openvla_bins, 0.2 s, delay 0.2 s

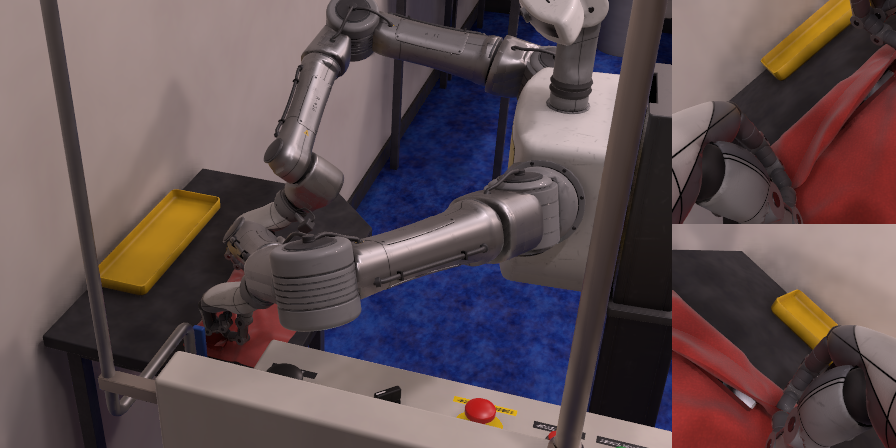R -160 88 1796, -9 84 54, -99 -13 4, 0, tips 19 44 122, 20 58 122, 7 49 68, -11 46 61. L -186 197 1647, -8 82 57, 89 31 -32, 0, tips 19 -44 122, 20 -56 121, 7 -49 68, -11 -46 60. Base. Camera 1067, 1 -84 -54

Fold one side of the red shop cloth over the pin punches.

128 128 128 128 128 128 0 126 114 135 125 140 135 128 129 131 128 126 133 128 128 128 128 128 128 0 126 142 135 126 116 135 128 129 132 128 128 132 128 128 128
